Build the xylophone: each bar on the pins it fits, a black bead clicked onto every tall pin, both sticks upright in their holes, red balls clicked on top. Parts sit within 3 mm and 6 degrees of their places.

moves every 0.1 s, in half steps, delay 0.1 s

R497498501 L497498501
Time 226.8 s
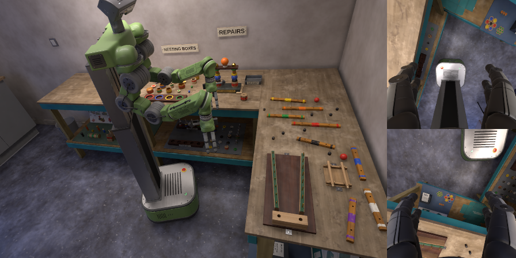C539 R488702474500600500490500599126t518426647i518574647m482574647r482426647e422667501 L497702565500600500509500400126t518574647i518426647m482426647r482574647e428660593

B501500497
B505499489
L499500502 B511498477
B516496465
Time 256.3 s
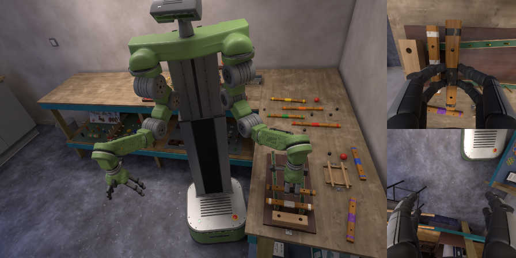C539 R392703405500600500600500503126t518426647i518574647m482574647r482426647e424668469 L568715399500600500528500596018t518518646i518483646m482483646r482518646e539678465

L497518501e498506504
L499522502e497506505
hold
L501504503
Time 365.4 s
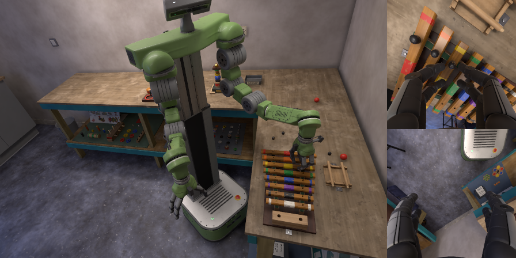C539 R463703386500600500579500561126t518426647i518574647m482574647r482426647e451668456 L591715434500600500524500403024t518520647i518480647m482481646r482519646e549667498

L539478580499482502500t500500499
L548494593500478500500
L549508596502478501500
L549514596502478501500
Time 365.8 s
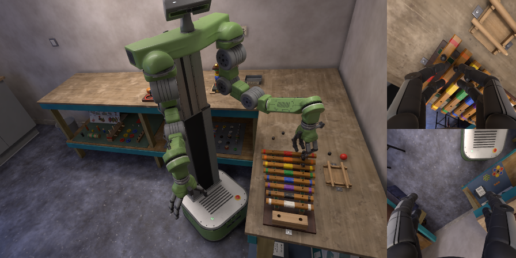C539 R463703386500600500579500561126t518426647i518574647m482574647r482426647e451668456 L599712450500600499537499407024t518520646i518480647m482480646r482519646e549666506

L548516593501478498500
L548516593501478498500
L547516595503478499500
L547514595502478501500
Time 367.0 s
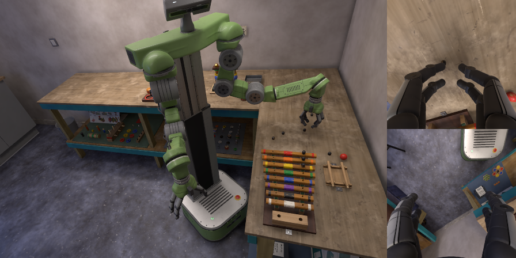C539 R463703386500600500579500561126t518426647i518574647m482574647r482426647e451668456 L631722510500600499577500436024t518520646i518480647m482480646r482519646e556671525

L547514595503478499500
L546514592503478499500
L543512589501480498500
L537510576501482498500
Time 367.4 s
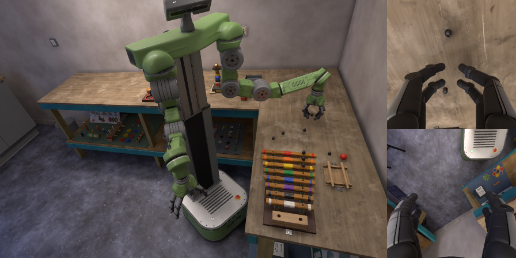C539 R463703386500600500579500561126t518426647i518574647m482574647r482426647e451668456 L641725530499600500586500449024t518520646i518480647m482480646r482519646e564671531

L528508558501486498500
L517504536501492498500
L508500518501496498500
L502498508
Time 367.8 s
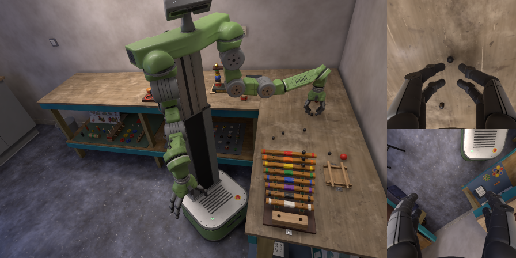C539 R463703386500600500579500561126t518426647i518574647m482574647r482426647e451668456 L647727541499600499590500457024t518520646i518480647m482480646r482519646e570670535

hold
hold
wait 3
L496498498
hold
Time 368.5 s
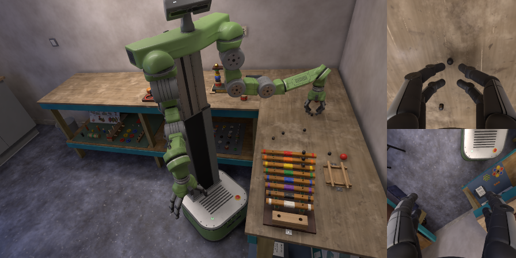C539 R463703386500600500579500561126t518426647i518574647m482574647r482426647e451668456 L647727542500600500591500458024t518520646i518480647m482480646r482519646e571670536

hold
hold
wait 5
L495516502
L494534503t500498500i500503500m500502500r500498500
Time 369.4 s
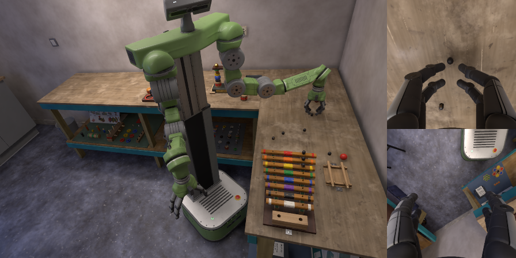C539 R463703386500600500579500561126t518426647i518574647m482574647r482426647e451668456 L647727542500600500591500458024t518520646i518480647m482480646r482519646e571670535

L494538503t500493500i500505500m500508500r500496500
L496530503t500491500i500505500m500506500
L497518501t500496500i500505500r500496500
L497506501t500499500i500505500m500504500r500496500
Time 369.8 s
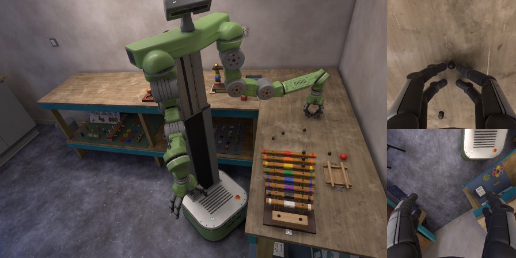C539 R463703386500600500579500561126t518426647i518574647m482574647r482426647e451668456 L647734542500600500591500458014t518514646i518484647m482485646r482516646e570673536

Lt500501500i500501499r500496500
Lt500499500i500502499m500501500r500499500
Lt500494498i500507497m500504498r500496498
Li500508497m500505497r500495497
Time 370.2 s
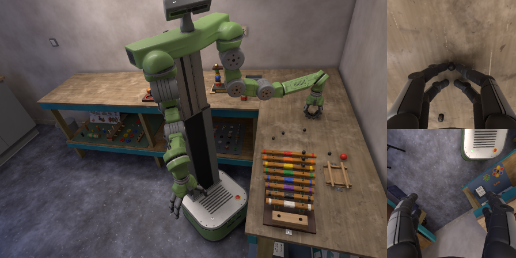C539 R463703386500600500579500561126t518426647i518574647m482574647r482426647e451668456 L647735542500600500591500458013t518514647i518485647m482488646r482513646e570674536

Lt500494498i500509498m500505498r500495498
hold
L497494501
L498472499i500508497
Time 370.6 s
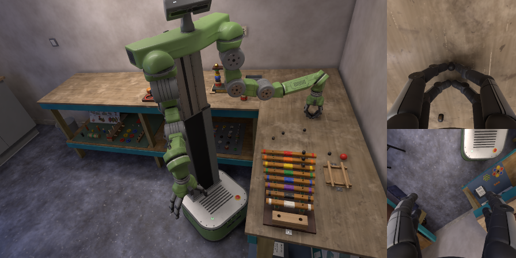C539 R463703386500600500579500561126t518426647i518574647m482574647r482426647e451668456 L647735542500600500591500458011t518513647i518486647m482493644r482508644e570674536

L497442496
L491416486
L481404472500502500500
L469414447500510500500
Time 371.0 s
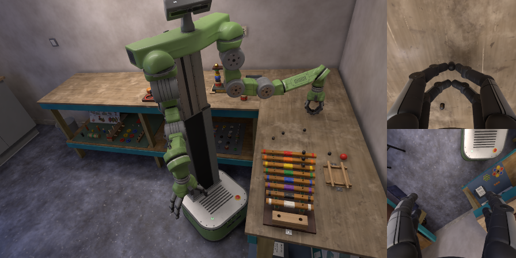C539 R463703386500600500579500561126t518426647i518574647m482574647r482426647e451668456 L646725541500600500591499458011t518513647i518486647m482493644r482508644e569670535

L459436424499520502500
L453466409501524503500
L451488401501524503500
L447498399499522502500
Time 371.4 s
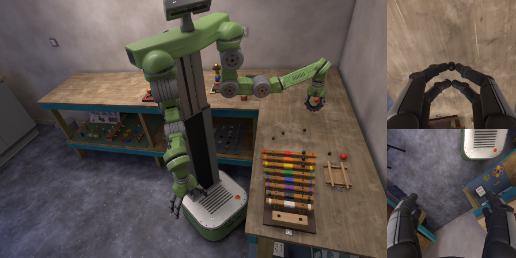C539 R463703386500600500579500561126t518426647i518574647m482574647r482426647e451668456 L638711526501600500585499447011t518513647i518486647m482493644r482508644e563666530

L447498399499522502500
L448500402499522502500
L448500402499522502500
L449500400497520501500
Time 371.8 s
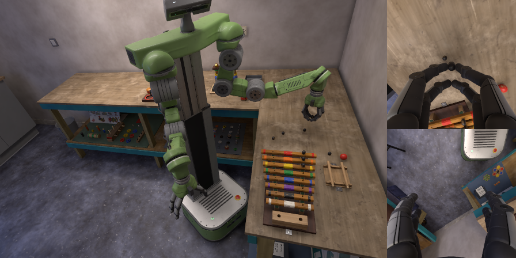C539 R463703386500600500579500561126t518426647i518574647m482574647r482426647e451668456 L628711505500600501575500434011t518513647i518486647m482493644r482508644e555667524

L449498400497520501500
L448498402499522502500
L448500402500522500500
L448500402498522499500
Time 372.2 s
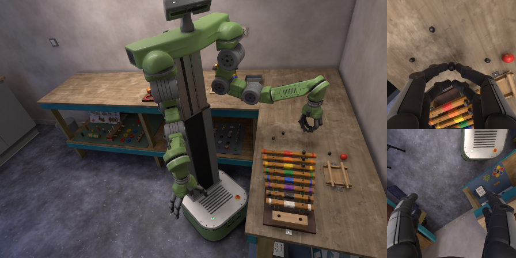C539 R463703386500600500579500561126t518426647i518574647m482574647r482426647e451668456 L616711483500600501564501423011t518513647i518486647m482493644r482508644e551667519

L448498402497522501500
L451498401497520501500
L451498401497520501500
L448500402499522502500
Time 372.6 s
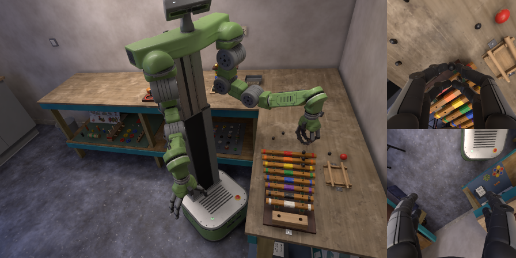C539 R463703386500600500579500561126t518426647i518574647m482574647r482426647e451668456 L605711461500600501550500414011t518513647i518486647m482493644r482508644e550668511

L450500403499522502500
L450498403498522499500
L451498404498520499500
L457498416497518501500
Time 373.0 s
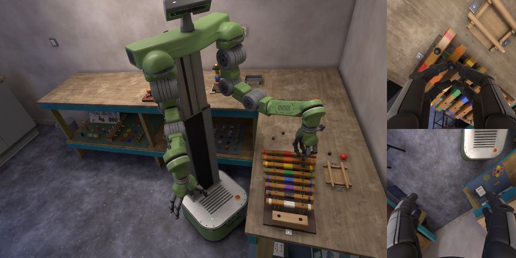C539 R463703386500600500579500561126t518426647i518574647m482574647r482426647e451668456 L594711440500600501536501407011t518513647i518486647m482493644r482508644e550666500

L466498432497516501500
L478498456497510501500
L487498477497506501500
L495498493
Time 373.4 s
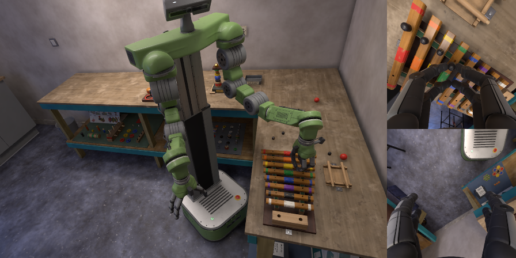C539 R463703386500600500579500561126t518426647i518574647m482574647r482426647e451668456 L587711425500600501525501403011t518513647i518486647m482493644r482508644e550664491

L498498499498500499500
hold
hold
Li500507498
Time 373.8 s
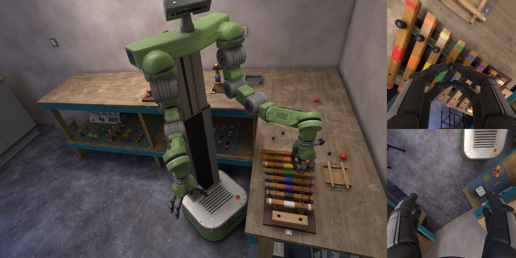C539 R463703386500600500579500561126t518426647i518574647m482574647r482426647e451668456 L586711423500600500524500403011t518513647i518486647m482493644r482508644e550664490

hold
L502498505
hold
hold
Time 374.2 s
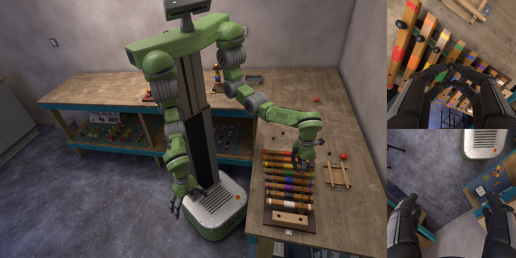C539 R463703386500600500579500561126t518426647i518574647m482574647r482426647e451668456 L586711424500600500524500403011t518513647i518486647m482493644r482508644e550664490

L501500503
hold
hold
L499498502
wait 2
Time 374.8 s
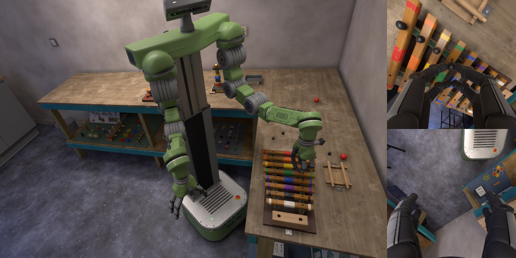C539 R463703386500600500579500561126t518426647i518574647m482574647r482426647e451668456 L586711424500600500524500403011t518513647i518486647m482493644r482508644e550665490

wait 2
L501512503
L503524504
L503528504
L501526503
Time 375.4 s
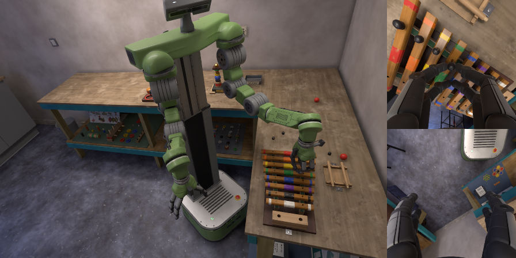C539 R463703386500600500579500561126t518426647i518574647m482574647r482426647e451668456 L587714424500600500524500403011t518513647i518486647m482493644r482508644e550666490

L499522502
L499516502
L499508502
hold
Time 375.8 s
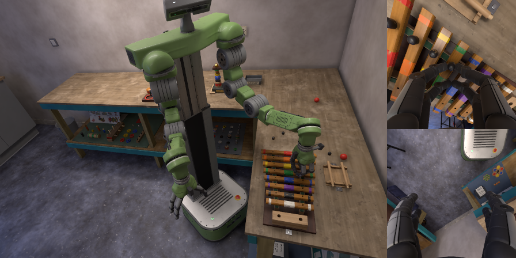C539 R463703386500600500579500561126t518426647i518574647m482574647r482426647e451668456 L587719424500600500524500403011t518513647i518486647m482493644r482508644e550668491

hold
L499502502t500495498i500506498
L501504503t500498499i500502499
Lt500501500i500499500m500499500r500501500
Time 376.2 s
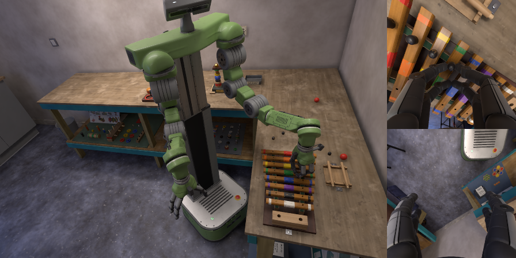C539 R463703386500600500579500561126t518426647i518574647m482574647r482426647e451668456 L587719424500600500524500403011t518513647i518486647m482493644r482508644e550669491

Lt500502500i500499500m500498500r500502500
L498500504t500502500i500498500m500497500r500503500
Lt500502500i500498500m500497500r500503500
Lt500505500i500495500m500493501r500506501
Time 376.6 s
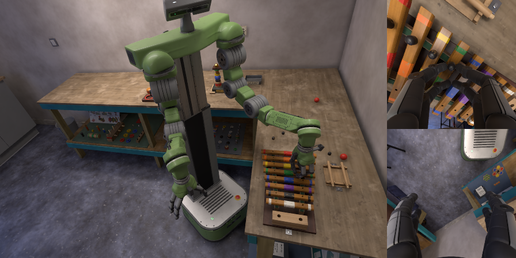C539 R463703386500600500579500561126t518426647i518574647m482574647r482426647e451668456 L587720424500600500524500403015t518515647i518484647m482491644r482509644e550669491

Lm500492502r500507502
Lm500492502r500507502
L501490503i500499499
L501468503r500503501
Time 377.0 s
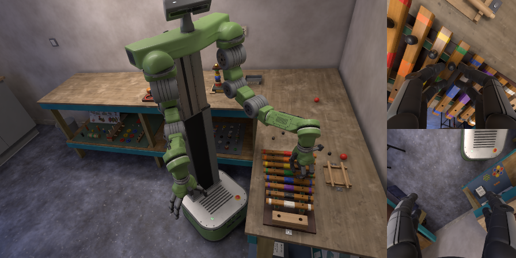C539 R463703386500600500579500561126t518426647i518574647m482574647r482426647e451668456 L587720424500600500524500403024t518520647i518480647m482484646r482516646e550669491

L506448510500498500500
L519444533500492500500m500499500
L535456557500486500500m500499500r500501500
L548482575500478500500
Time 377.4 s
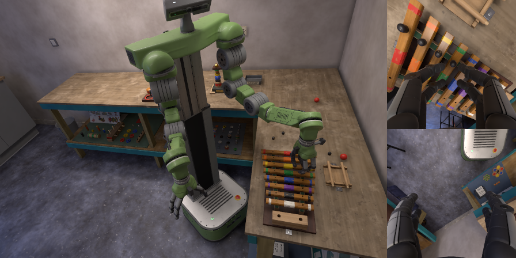C539 R463703386500600500579500561126t518426647i518574647m482574647r482426647e451668456 L589711426500600500527500404025t518520647i518480646m482481646r482519647e550665492

L554504585502472501500
L552518589502470501500
L550522590500470500500
L547524591500472500500
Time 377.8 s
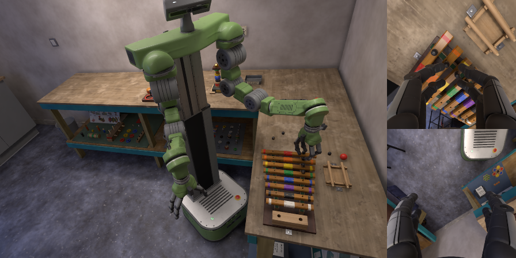C539 R463703386500600500579500561126t518426647i518574647m482574647r482426647e451668456 L600710443500600499544500410025t518520647i518480646m482480646r482520647e552667501

L544522591502474501500
L542522595503472499500
L540524596503472499500
L538524595501472498500
